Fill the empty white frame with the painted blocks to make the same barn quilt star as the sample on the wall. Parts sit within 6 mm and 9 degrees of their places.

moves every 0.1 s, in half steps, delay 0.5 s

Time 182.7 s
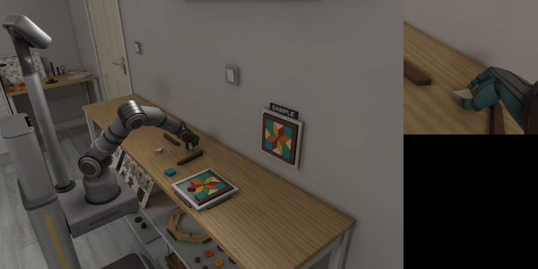C526 R480688596476591533577497564015t513520604i513557606m505536562e435604507

Rm500500497
R500496500
R500486500
R502476496t501508499m500500498
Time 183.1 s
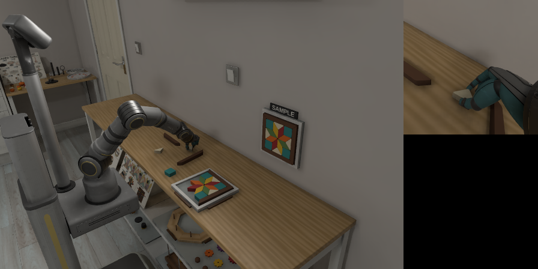C526 R480688596476591533577497564013t513520605i513555606m505536562e435604507

R502466492
R501462478
R501458460m500501498
R506462434500502500500
R514468408e472490425
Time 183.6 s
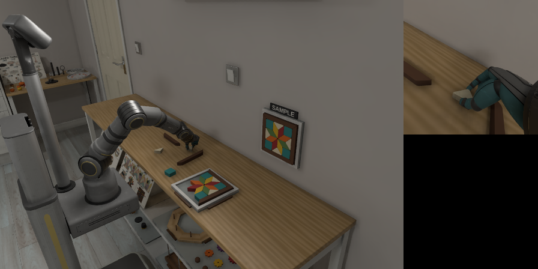C526 R480687596476591533577497564012t512520604i513554606m505536558e435604507

R519478388500504500500e474498413
R521488376
R523494371500502500500
R527498369500502500500
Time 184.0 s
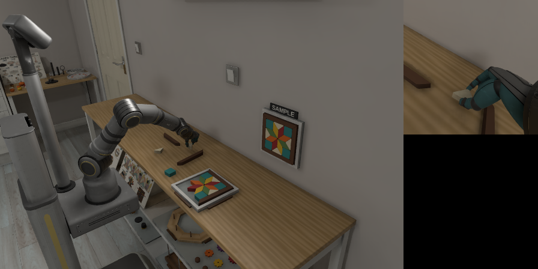C526 R480681593476591533577497564013t513520605i513554606m505537556e432601504

R529500367
R525500363500502502500
R517500358500504502500
R507500356
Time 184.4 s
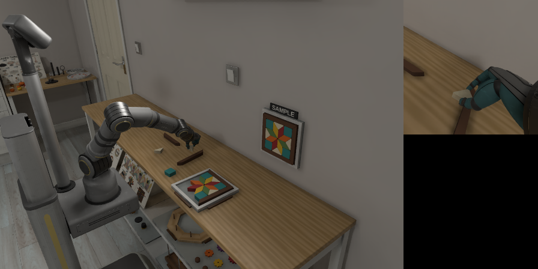C526 R483677576477591534578497562013t513520605i513554606m505538555e427600491

R497500358500504500500
R487500360
R481500364
R481500366498502502500
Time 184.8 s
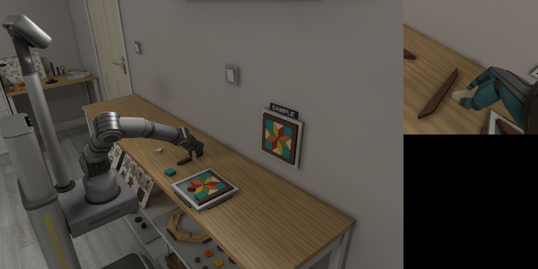C526 R487677554478591534579496561013t513520605i513554606m505538555e422603477

R483500374
R483500384498504502500
R484504404
R490508426500502500500
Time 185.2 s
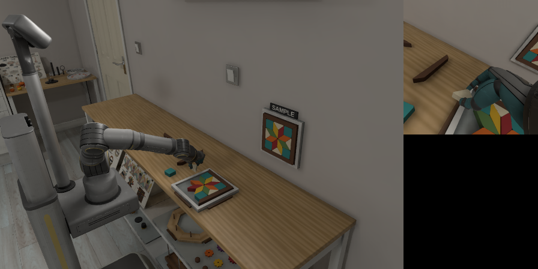C526 R488677530479591535580496559013t513520605i513554606m505538555e413607466

R497512454
R501514476
R502514494
hold
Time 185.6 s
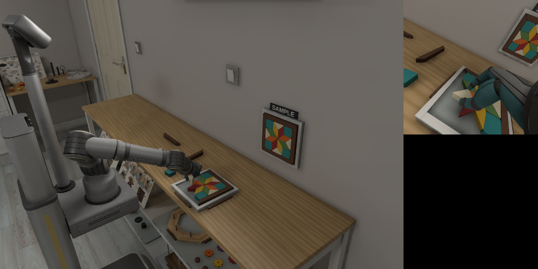C526 R485677508479591535581497558013t513520605i513554606m505538555e403610459

R502506502
hold
hold
hold
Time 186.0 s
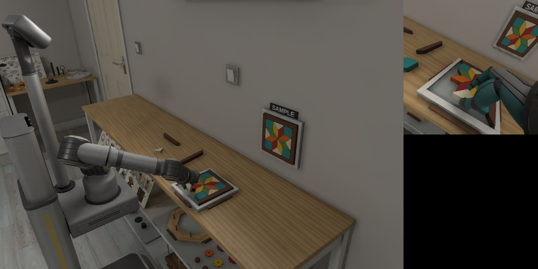C526 R484678498479591535582496557013t513520605i513554606m505538555e400612457

hold
hold
hold
hold
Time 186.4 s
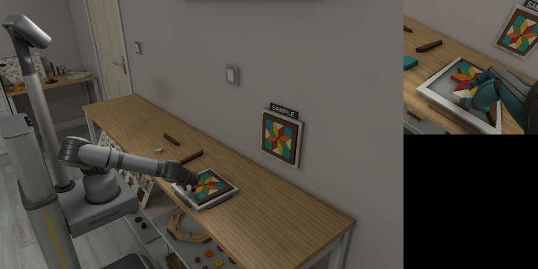C526 R484680498479591535582497558013t513520605i513554606m505538555e401613456

R500502502498500502500
R500506504498500504500
R500514504
R500520502
R500522502
R500522502
R502518502
R502512500
R502506500
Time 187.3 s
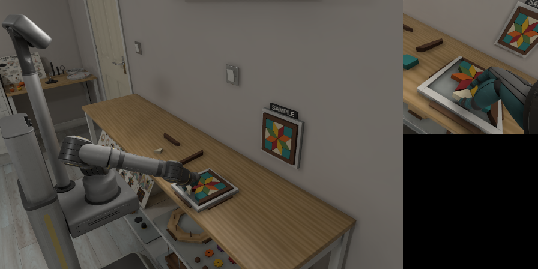C526 R484681498478591534582498558013t513520605i513554606m505538555e401612457

hold
hold
hold
R500502502t500504499i501496499
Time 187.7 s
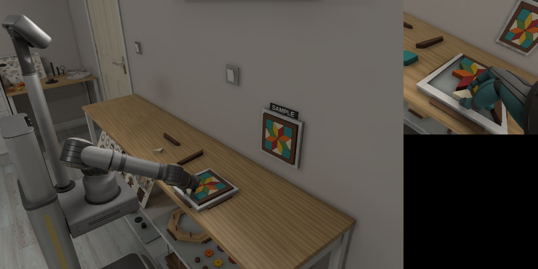C526 R483684498478591534582499558013t513520605i513554606m505538555e402614456

Rt499500500i500499500
R500502500502500496500t500499500i500501500
R498500500506500490500t500498500i499502500
R498498498514500482500t500497500i500502500
R496496498519500474500t500496500i500502500
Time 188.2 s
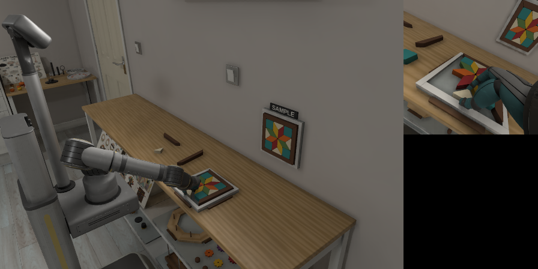C526 R484685498478591534582499558013t513520605i513554606m505538555e403614456

R498494500521500470500t500493500i501506499m500499502
R500494502519500472500i500504499m500499504
R508496506514500480500m500500505
R516500510t499496500m500500505
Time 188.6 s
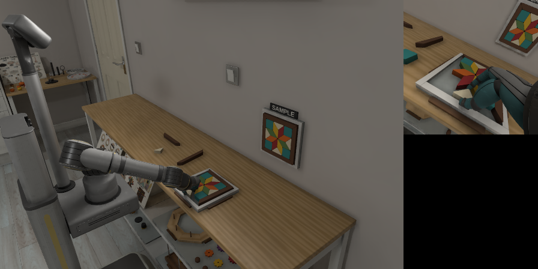C526 R483685498480591536582495557015t513520605i512557606m505538555e402615455

R522502517m500500504
R522504517m500500502
R518504514t498501500i500499500m500500502
Rt500504500m500500501
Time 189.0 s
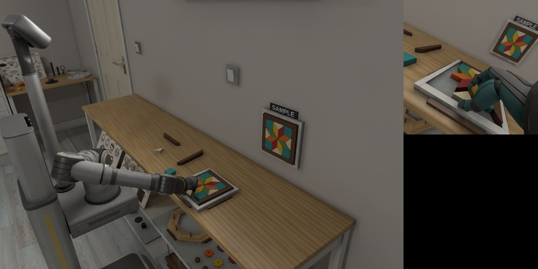C526 R483684498494589546579477556021t513515604i513561605m505536557e395622449

Rt500506500
hold
hold
hold
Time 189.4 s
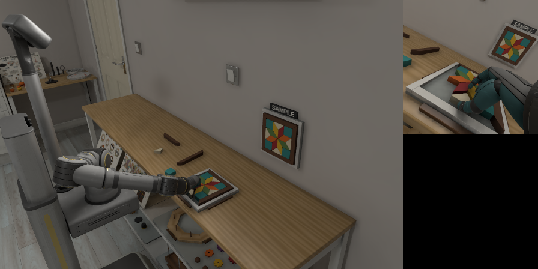C526 R486684500496588548579473556025t513512604i513561605m505537561e397625448

hold
hold
R498496500t500499500i500502500
R496492498t500493500i500507500
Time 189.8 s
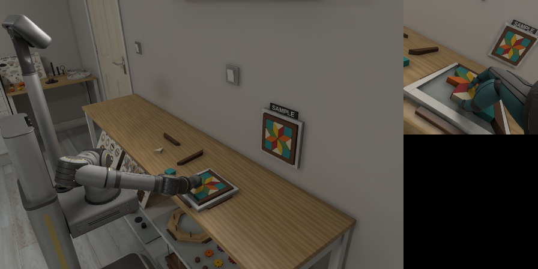C526 R487684501496588548579473555019t512517605i513561605m505536562e398626448

R496484498
R498478500
R502470504500498500500
R504466508498496500500
R501470522496490500500
R495480538494484500500
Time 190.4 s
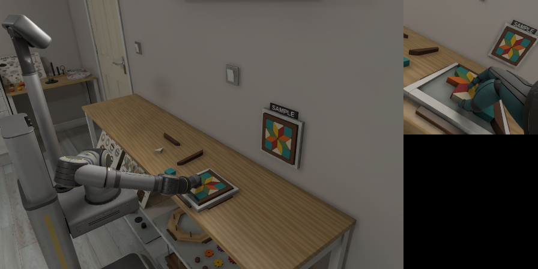C526 R487684501496588548579473555021t512516605i513563605m505536562e397625448

R487490560492474498500
R480496576488466498500
R480498588486460496500
R482498594486456496500e554492517
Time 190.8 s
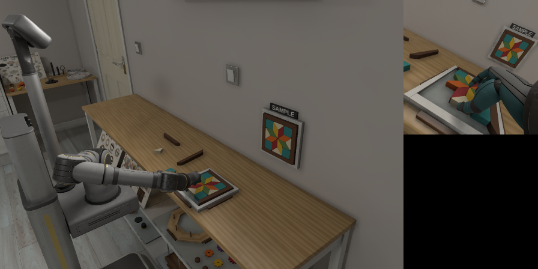C526 R487679501496588548578473556029t512511605i513567605m505536562e396623449

R484500600486454494500e562496519
R483498606486454494500
R479498612486454492500
R475498615488456492500
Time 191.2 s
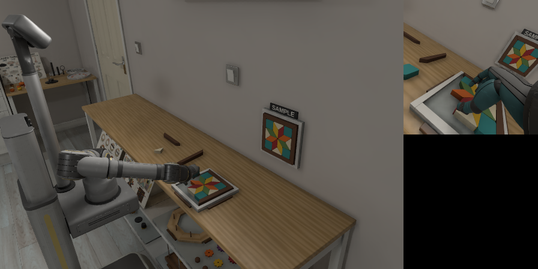C526 R485677509491590543570475567029t512511605i513567605m505536562e400621451

R469500621488456490500
R463500623488456490500
R455500627490454488500
R447498625490454488500
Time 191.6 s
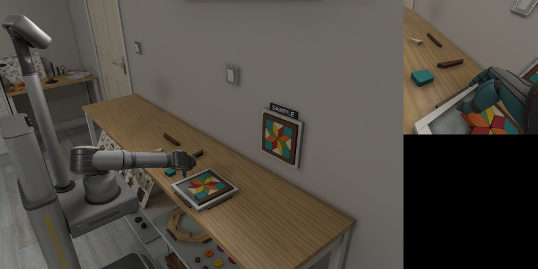C526 R481677525485593532550479584029t512511605i513567605m505536562e410619455

R437498625492454488500
R429498620492456486500
R419500616494456486500
R413500608494456486500
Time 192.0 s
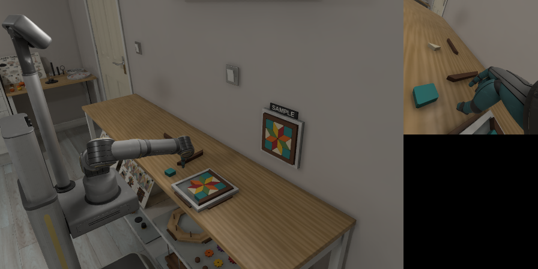C526 R476677544483596521525484595029t512511605i513567605m505536562e421616462

R410500600496454486500
R410498592496454486500
R418498584498458486500
R428500574498462488500
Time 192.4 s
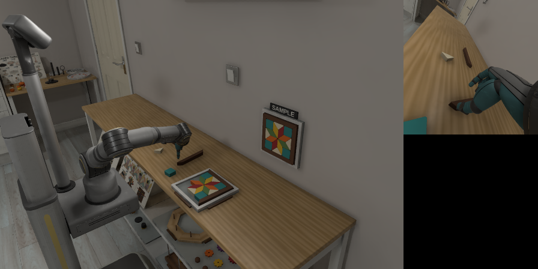C526 R466677564486598511498489599029t512511605i513567605m505536562e431614473

R443508555500470490500
R453516535500478492500
R472520517
R486520508
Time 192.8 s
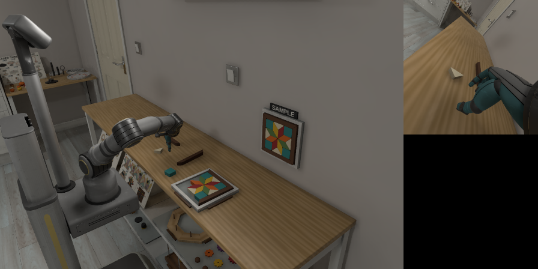C526 R452677581492600505472493596029t512511605i513567605m505536562e436611486

hold
R500508500
hold
hold
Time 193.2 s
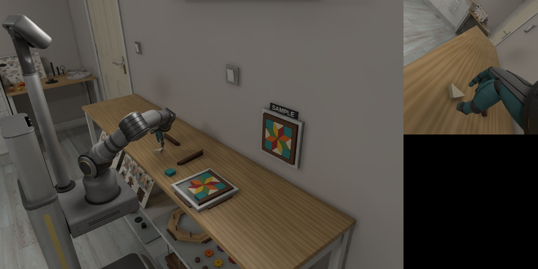C526 R441678592498600503453496588029t512511605i513567605m505536562e439610495

hold
hold
hold
R500512498t500506500i500495500
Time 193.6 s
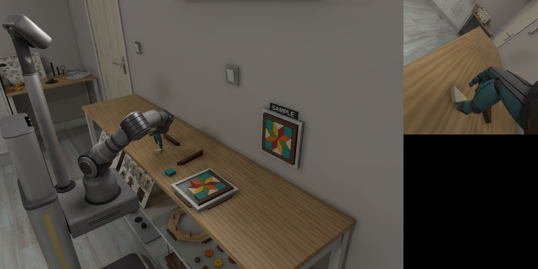C526 R439681593499600503452497587029t512511605i513567605m505536562e440611497

R500526496500498502500
R498534496i500495500
R500532498t500505500i500495500
R500524500t500504500i500495500
R502516500t500504500i500495500
Rt500504500i500495500
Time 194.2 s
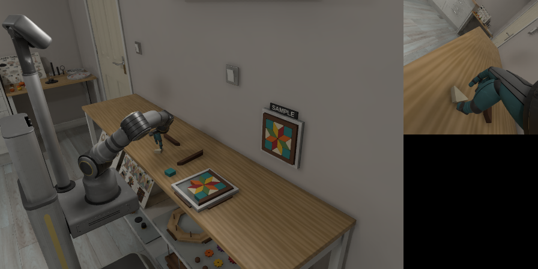C526 R439681593499600503452497588028t512511605i513567605m505536562e440611497

Rt500505500i500495500
R500500500t500505500i500495500
Rt500502499i500497499
Rt501506498i501493498m500500498
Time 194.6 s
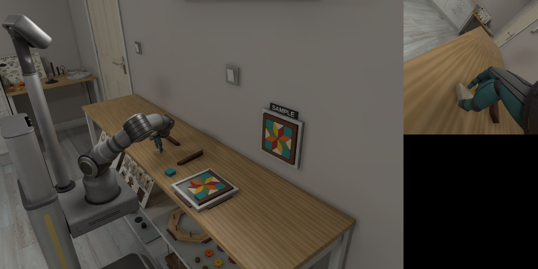C526 R439687592498600503451496587018t513518605i513560605m505536562e442613497

Rm500500497
Rt501508498i501493498
Rm500500497
R500494500t500507499m500500497
R500486500
R502476496
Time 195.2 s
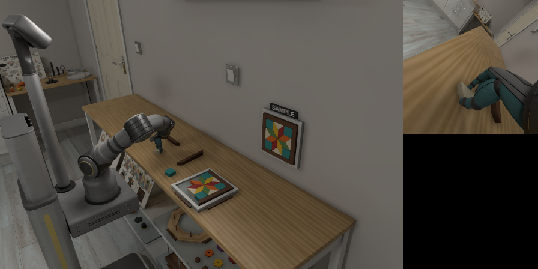C526 R439688592498600503451496587013t513521605i513556605m505537562e442613498

R506468492m500500498
R514462482
R525458469
R537460447500498500500
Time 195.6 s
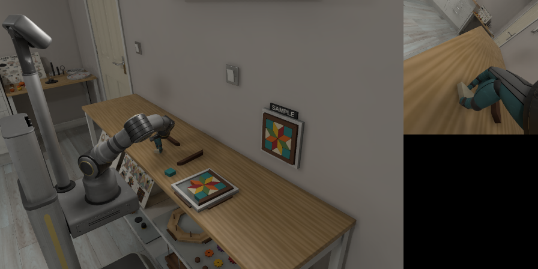C526 R439687592498600503451496587012t513521604i513555605m505537558e442613498

R550468427500496500500
R562478409e488520430
R570488400500494500500
R575496394
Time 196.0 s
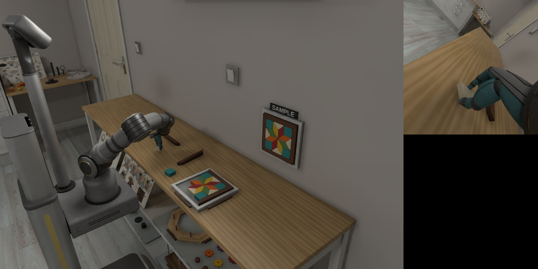C526 R440682591498600503451496587012t513521605i513555605m505537556e441612496

R577500392498494500500
R577500392498494500500
R577500392498494500500
R575502392498494500500
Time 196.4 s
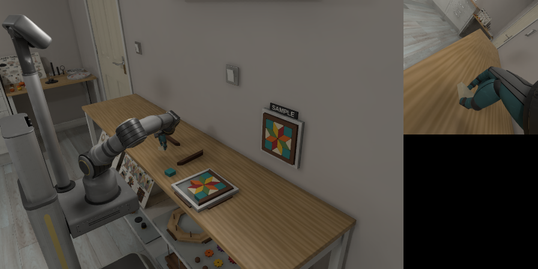C526 R448677579498600504450496586012t513521605i513555605m505537555e438613486

R575502392498494500500
R575502392
R577500392498494500500
R575502394
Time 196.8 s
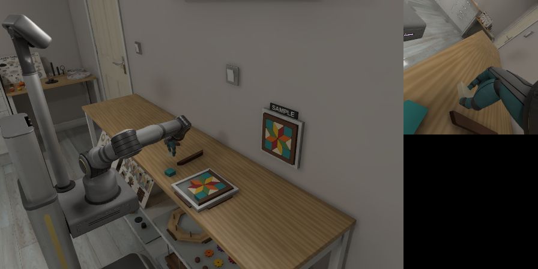C526 R461677561498600504447496585012t513521605i513555605m505537555e436617476

R570500402500494500500e512530492
R558504417e514528496
R543508439e512524498
R527514463498498500500
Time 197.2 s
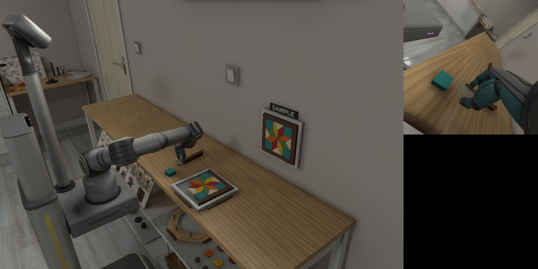C526 R473677543498600503444496583012t513521605i513555605m505537555e434621470

R514516482
R506514494
R502510500
hold
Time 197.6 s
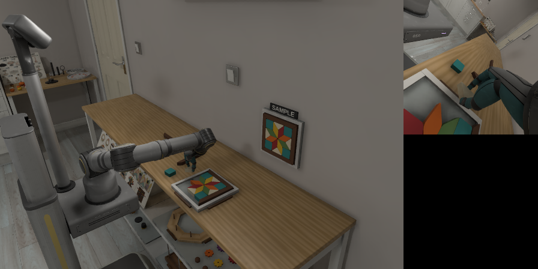C526 R485677527498600504442496581012t513521605i513555605m505537555e435626468

hold
hold
hold
hold
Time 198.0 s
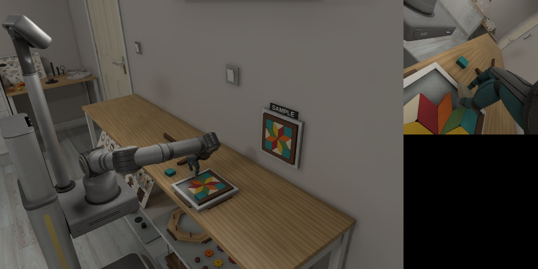C526 R487679524498600503442496581012t513521605i513555605m505537555e437628468

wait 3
R500504502498500502500
R500508502
R500514502498500504500
R500520502
R500524502
R500524502
R500518500
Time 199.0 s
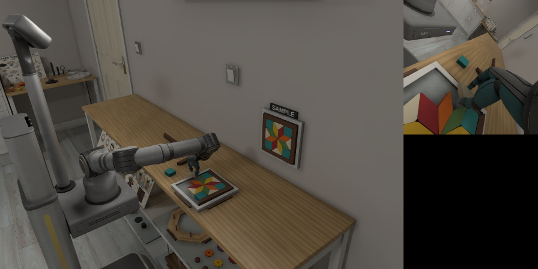C526 R487680524498600503442496581012t513521605i513555605m505537555e437628468

R500512500
hold
hold
hold
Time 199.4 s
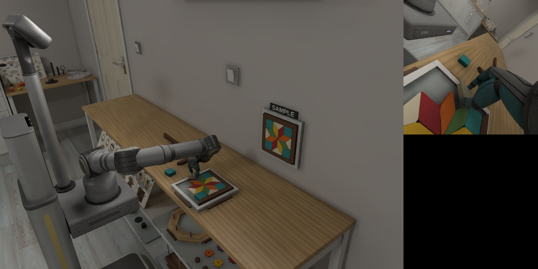C526 R487683524496600502442496581012t513521605i513555605m505537555e438629468

R500500500t501506499i501495499
R500502500t500502500i500498500
R500500502496500496500t500499500i500501500
R500498502490500492500t500499500i500501500
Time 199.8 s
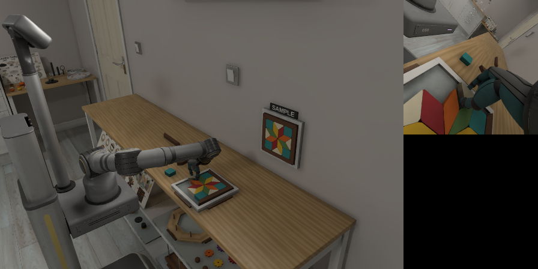C526 R487685524496600502442496581012t513521605i513555605m505537555e438630468

R500496504480500486500t500498500i500502500
R498494506474500481500t500498500i500503500
R498494504470500479500t500498500i500503500
R500494502472500481500t500498500i500503500
R504496492480500488500
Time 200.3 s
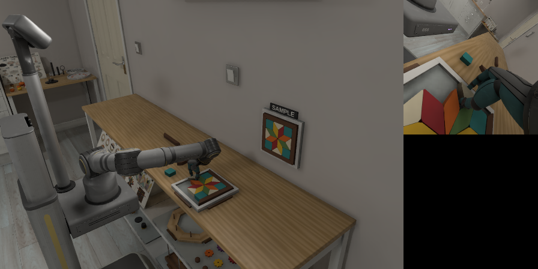C526 R487686524497600502442497581013t513521605i513556605m505537555e438630468

R510498486
R514500480
R517500478m500500501
R512500484m500500503
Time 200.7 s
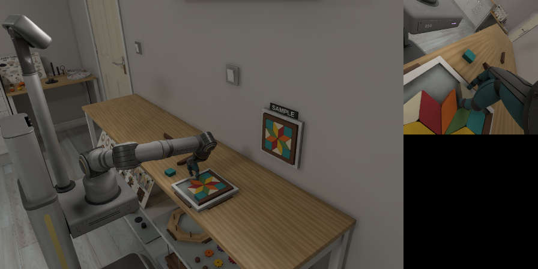C526 R487685524506599489442512581017t512518605i513558605m505537555e436624470

Rm500500505
Rt501501500
Rm500500503
R500500500
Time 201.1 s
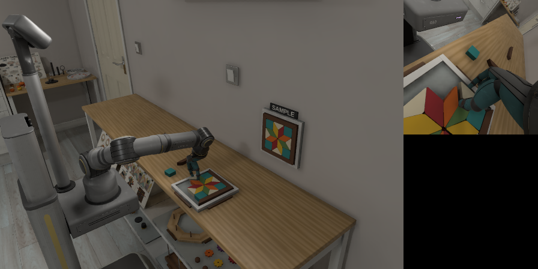C526 R488684522512597481443522579019t512517605i513560605m505537555e435621471

Rm500500501
Rm500500501
hold
hold
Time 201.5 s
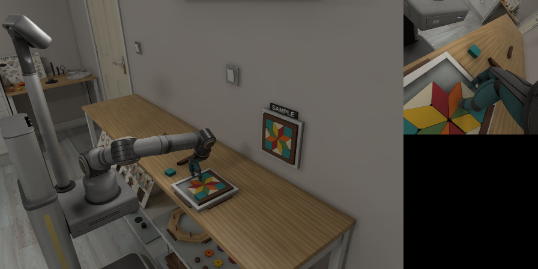C526 R490684520512597481443522579019t512517605i513560605m505536560e435622471

R498496504t500495500i500505500m500500501
R498490506t500489500i500511500
R498484506t500487500i500513500
R498478504
R496470504502500500500e494494498
R490464506e492492496
R478468515506498502500
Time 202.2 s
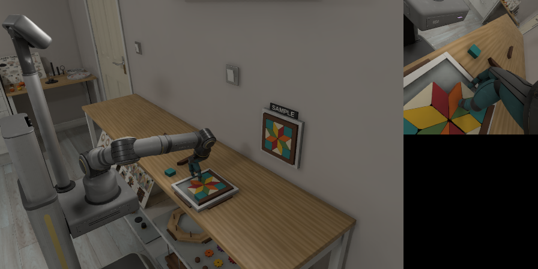C526 R490684520512597481443522579021t513516605i513563605m505536562e435622471

R461478525508496504500
R441490539512492508500
R425496550516490510500
R413498558518488514500
